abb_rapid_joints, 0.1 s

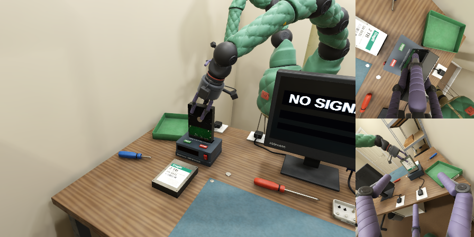R joints 19 10 35 121 108 59 1, 482 -83 270, 63 75 -19, 76 -64 0, 102. L joints 15 44 8 64 3 50 -3, 695 291 190, 22 -32 -92, 23 -90 37, 39. Torso joints 274. Camera 951 1029 541, -20 -88 -44, -97 23 -1
T_ROB_R: MoveAbsJ [19.2,9.5,34.6,121.5,108.2,58.8,1.0], vmax, fine, tool0;
T_ROB_R: g_MoveTo 102.0;
T_ROB_L: MoveAbsJ [15.1,44.3,8.3,64.3,3.1,50.3,-3.3], vmax, fine, tool0;
T_ROB_L: g_MoveTo 38.5;
Set_torso [274.1];

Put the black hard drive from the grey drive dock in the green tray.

T_ROB_R: MoveAbsJ [19.2,9.6,34.6,121.4,108.1,58.8,1.0], vmax, fine, tool0;
T_ROB_L: MoveAbsJ [9.5,40.0,9.9,68.3,-4.5,44.1,7.5], vmax, fine, tool0;
T_ROB_L: g_MoveTo 29.0;
